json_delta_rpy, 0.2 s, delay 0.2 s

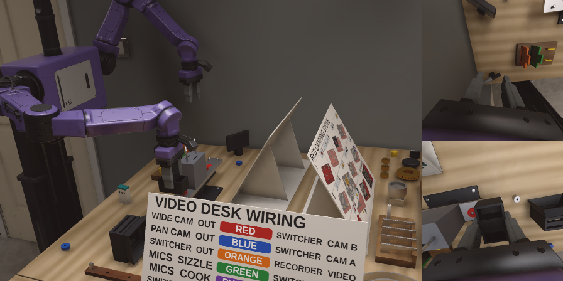R 594 -188 151, 0 0 -100, 0 -100 0, 47. L 430 340 252, 0 0 -100, -29 -96 0, 39. Base. Camera 1196 -1230 755, -38 85 -37, 92 38 -8

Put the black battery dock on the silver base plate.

{"right": {"position": {"x": -0.5, "y": 0.2, "z": -1.1}, "grip": 0.40}}
